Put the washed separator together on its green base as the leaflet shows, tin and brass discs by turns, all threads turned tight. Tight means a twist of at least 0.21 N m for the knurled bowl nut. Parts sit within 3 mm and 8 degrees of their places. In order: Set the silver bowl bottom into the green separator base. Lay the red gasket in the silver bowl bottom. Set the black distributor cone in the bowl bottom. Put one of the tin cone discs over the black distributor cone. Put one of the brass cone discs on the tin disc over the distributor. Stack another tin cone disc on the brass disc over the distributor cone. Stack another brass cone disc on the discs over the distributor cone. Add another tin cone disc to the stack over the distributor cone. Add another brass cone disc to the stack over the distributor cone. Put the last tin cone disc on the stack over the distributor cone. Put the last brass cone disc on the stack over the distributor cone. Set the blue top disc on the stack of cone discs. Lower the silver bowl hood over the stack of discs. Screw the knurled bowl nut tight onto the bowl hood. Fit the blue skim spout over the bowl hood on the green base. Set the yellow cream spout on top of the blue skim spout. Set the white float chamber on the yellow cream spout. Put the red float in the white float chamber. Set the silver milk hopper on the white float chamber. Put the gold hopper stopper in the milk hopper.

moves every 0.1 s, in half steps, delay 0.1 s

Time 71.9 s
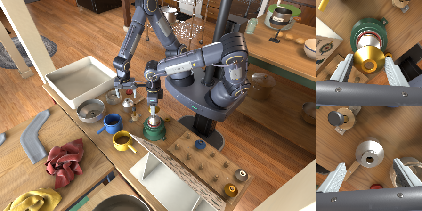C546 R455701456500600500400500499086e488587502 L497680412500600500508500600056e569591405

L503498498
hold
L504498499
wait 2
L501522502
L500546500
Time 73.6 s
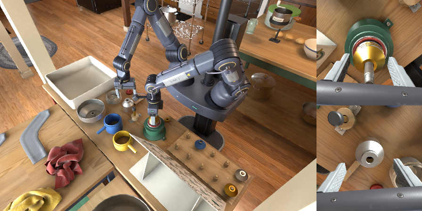C546 R455701456500600500400500499086e488587502 L497697412500600500507500600068e563596402

hold
L520496498
L543494492500500500504
L571492480
L590492469
L601494459
L601500452
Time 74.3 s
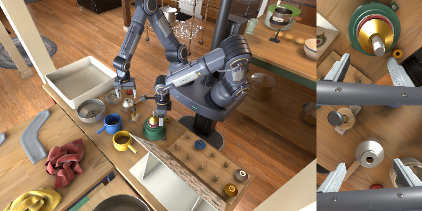C546 R455701456500600500400500499086e488587502 L510696408500600500507500600071e573591401

L599504446
L595506444
L593506441
L590508437
L589510436
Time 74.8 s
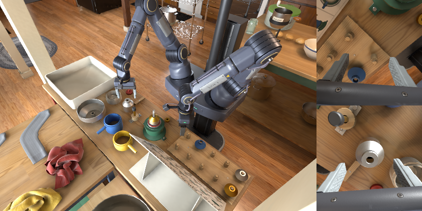C546 R456701456500600500400500499086e488587502 L535697394500600500508500600072e594586400

L588512437
L588512437
L590514433
L589514431
L587514432
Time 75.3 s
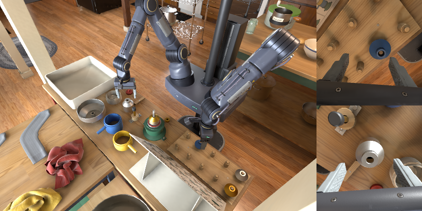C546 R456701456500600500400500499086e488587502 L558700377500600501508499600072e607585401

L587514432
L587516432
L586516435
L585516436
L588516437
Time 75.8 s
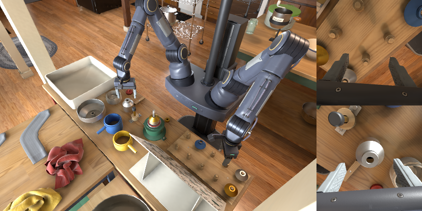C546 R456701456500600500400500499086e488587502 L580705359500600501507499600072e614587399

L584516439
L566512454
L545508471
L524504486
L509500496
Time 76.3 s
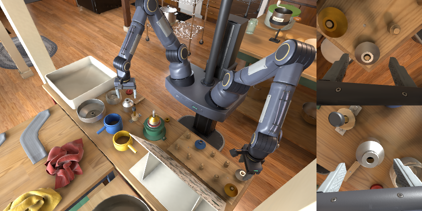C546 R456701456500600500400500499086e488587502 L599709346500600501508499600072e619591394

hold
hold
hold
hold
L498498504
hold
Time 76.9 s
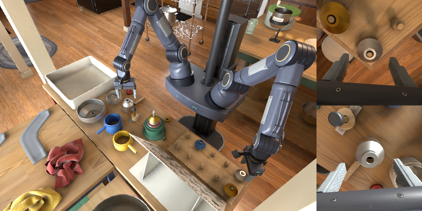C546 R456701456500600500400500499086e488587502 L600709345500600500507500600072e619591394

hold
hold
L499508503
L498520504
L499534506
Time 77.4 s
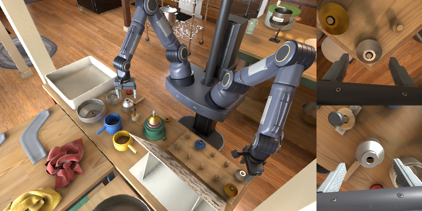C546 R456701456500600500400500499086e488587502 L600710346500600500507500600072e619592394

L499542503
L501538502
L501528502498500501500
L501514502
hold
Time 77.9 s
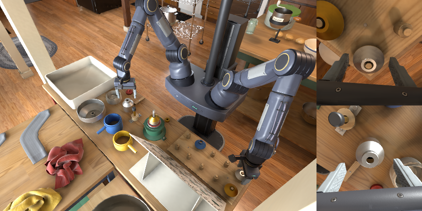C546 R456701456500600500400500499086e488587502 L599719346500600500507500600072e617596388

hold
L499498503500500500482
hold
hold
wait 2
L501498502500500500496
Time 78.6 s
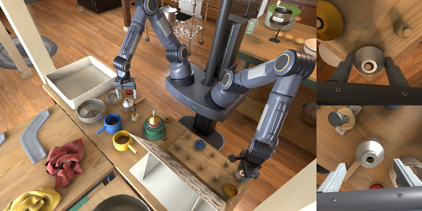C546 R456701456500600500400500499086e488587502 L599719346500600500507500600056e617596387

L501496502
L500482500
L495464503
L479444515
L460434530
L438434543
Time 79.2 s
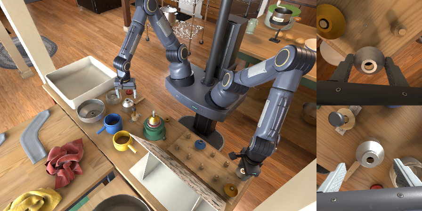C546 R456701456500600500400500499086e488587502 L598713347499600500507500600056e618593392

L424442552
L418450557
L416456558
L412460559
L413464558
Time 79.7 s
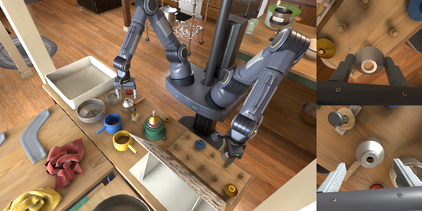C546 R456701456500600500400500499086e488587502 L578699360500600500507500600056e615585403

L413466558
L412468559
L410470560
L410470563
L411472562e465504485
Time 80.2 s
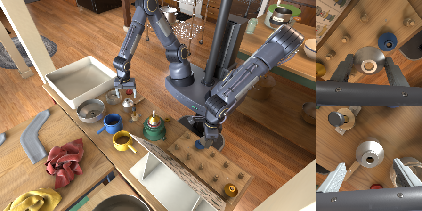C546 R456701456500600500400500499086e488587502 L555690374500600500507500600056e610584404

L410474563
L409476561
L409476561
L412478559
L412478559
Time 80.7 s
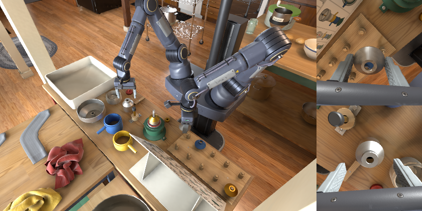C546 R456701456500600500400500499086e488587501 L532684390500600500507500600056e598585401

L409480561
L410482563
L413488560
L415492557
L433500544
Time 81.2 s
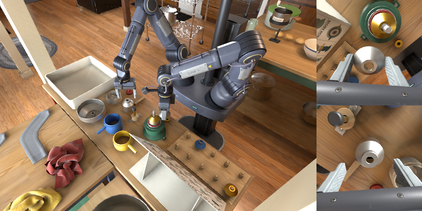C546 R456701456500600500400500499086e488587502 L508679405500600500507500600056e579588402

L454504532
L480504516
hold
hold
hold
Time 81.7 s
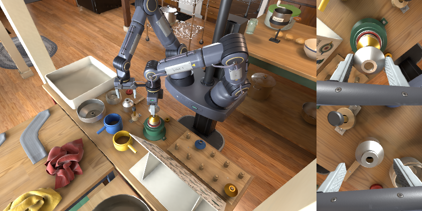C546 R455701456500600500400500499086e488587502 L497680412500600500507500600056e569591404

hold
hold
L503498498
hold
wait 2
L500506500
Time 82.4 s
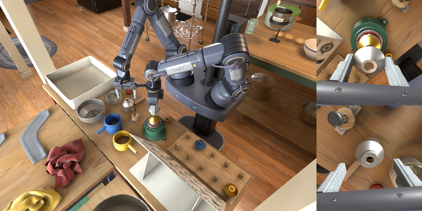C546 R455701456500600500400500499086e488587502 L497680412500600500507500600056e570591403

L500516500
L500534500
L503548501
L503558501
L503556501
